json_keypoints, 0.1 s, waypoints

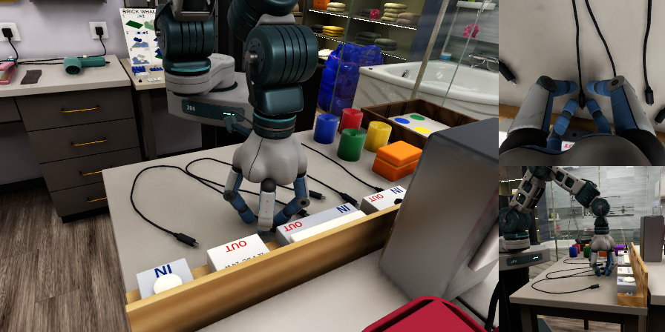R 516 272 18, 0 0 -100, -19 98 0, 31, tips 0 -25 158, 25 0 157, 0 25 158, -25 0 158. Base. Camera 908 334 360, -83 -20 -53, -26 96 5
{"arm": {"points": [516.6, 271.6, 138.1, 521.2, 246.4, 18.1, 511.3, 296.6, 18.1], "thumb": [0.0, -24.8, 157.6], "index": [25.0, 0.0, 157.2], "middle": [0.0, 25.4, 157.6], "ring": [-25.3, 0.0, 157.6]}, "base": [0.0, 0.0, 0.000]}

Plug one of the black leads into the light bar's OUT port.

{"arm": {"points": [516.6, 271.6, 138.0, 520.0, 252.3, 18.0, 512.5, 290.7, 18.0], "thumb": [0.0, -20.6, 157.5], "index": [15.7, 0.0, 157.2], "middle": [0.0, 15.4, 157.6], "ring": [-16.1, 0.0, 157.6]}, "base": [-0.1, 0.0, 0.000]}
